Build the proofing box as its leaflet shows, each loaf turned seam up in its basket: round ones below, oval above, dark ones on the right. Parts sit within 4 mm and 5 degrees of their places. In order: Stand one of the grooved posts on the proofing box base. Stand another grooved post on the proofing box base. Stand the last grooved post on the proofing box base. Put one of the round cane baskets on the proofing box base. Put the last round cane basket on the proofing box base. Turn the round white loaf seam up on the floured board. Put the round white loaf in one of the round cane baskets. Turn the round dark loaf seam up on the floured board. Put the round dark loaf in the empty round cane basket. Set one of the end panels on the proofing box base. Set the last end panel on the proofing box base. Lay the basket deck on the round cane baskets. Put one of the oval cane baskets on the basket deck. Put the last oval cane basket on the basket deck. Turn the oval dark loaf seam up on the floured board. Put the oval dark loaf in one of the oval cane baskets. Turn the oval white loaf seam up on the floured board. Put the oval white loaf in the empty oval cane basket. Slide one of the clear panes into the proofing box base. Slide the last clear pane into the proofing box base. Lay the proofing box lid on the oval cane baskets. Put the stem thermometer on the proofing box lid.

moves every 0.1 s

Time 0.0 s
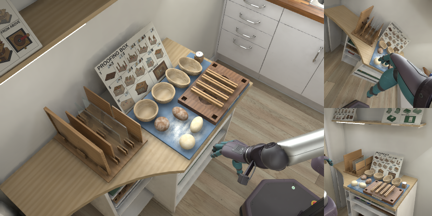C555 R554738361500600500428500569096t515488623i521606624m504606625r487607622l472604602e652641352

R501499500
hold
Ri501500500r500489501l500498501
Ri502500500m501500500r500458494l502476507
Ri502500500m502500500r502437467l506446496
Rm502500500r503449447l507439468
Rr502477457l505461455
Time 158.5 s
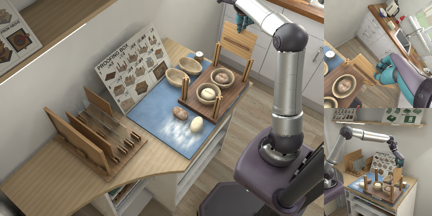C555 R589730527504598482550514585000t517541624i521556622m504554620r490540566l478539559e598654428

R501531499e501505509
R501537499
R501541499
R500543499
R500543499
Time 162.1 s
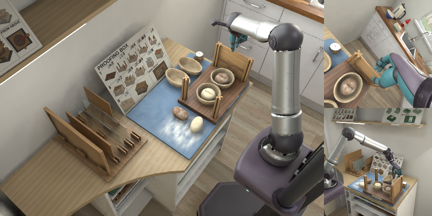C555 R585752523507599487540509591022t515528625i524565625m506565625r490540566l478539559e596655428

R461454464510471496500
R454457463511469496500
R449462463511468495500
R444470464511468495500
R439477466511467495500
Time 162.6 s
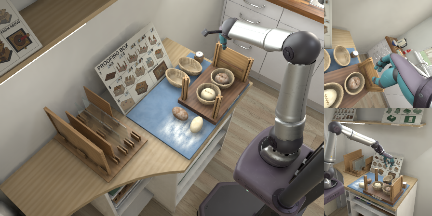C555 R567735509515599508498493600022t515528625i524565625m506565625r490540566l478539559e598645407

R437485468510467496500
R435492470509468496500
R434499472509469496500
R433503474509470496500
R433506474508470496500
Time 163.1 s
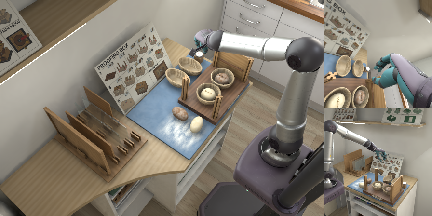C555 R540732498513595528454481586022t515528625i524565625m506565625r490540566l478539559e597644401

R433507474508470496500e488503508
R433506474508470496500
R433506474508471496500
R434505474508471496500
R434505474509471496500
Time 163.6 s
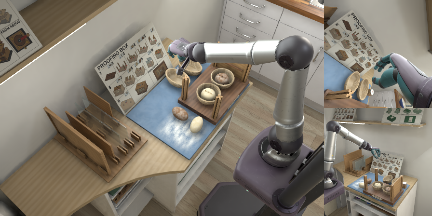C555 R511734487504591542421477557022t515528625i524565625m506565625r490540566l478539559e591646404

R435505473509471496500
R435504473509471496500
R435505473509471496500
R435505474509470496500
R435507475509470496500
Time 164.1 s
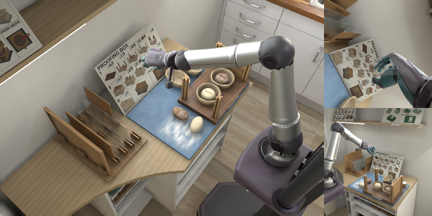C555 R487736478492585552405477522022t515528625i524565625m506565625r490540566l478539559e580650409

R435510476509469496500
R435514479509469496500
R436518481508468496500
R437522483508468496500
R438526486508468495500
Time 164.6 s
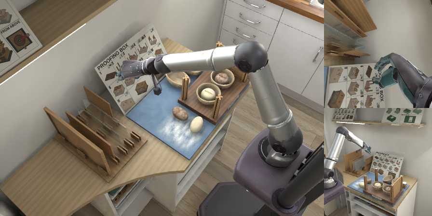C555 R456743467471579554405485472022t515528625i524565625m506565625r490540566l478539559e564660413

R439531489507468495500e453548520
R441535491507467495500e452557522
R445537493506468495500e454564522
R450537495506471496500
R459534496505476497500
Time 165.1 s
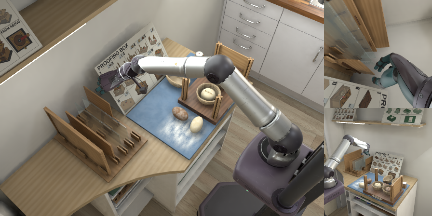C555 R431757462455577545427496432022t515528625i524565625m506565625r490540566l478539559e544682420

R472530498504483498500
R484521499502490499500
hold
R498504500
hold
